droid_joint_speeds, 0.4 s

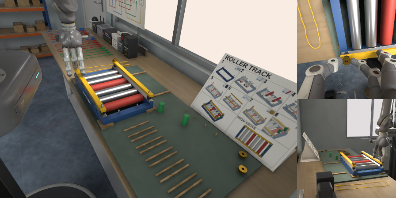R joints -80 42 -7 103 -3 41 140, 202 526 943, 0 0 -100, 13 -99 0, 21, tips 0 -23 176, 30 94 177, 0 21 178, -30 96 176. Torso joints 870. Base. Camera 341 -391 1363, 24 78 -58, 97 -24 8

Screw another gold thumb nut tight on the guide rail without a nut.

[0.01, -0.01, 0.01, 0.00, -0.01, 0.01, -0.02, 0.87, 0.000, -0.036, 0.013, 0.000, 0.000, 0.000, 0.000, 0.054, 0.020, 0.000, 0.000, 0.001, 0.000, 0.000, 0.000, 0.000]
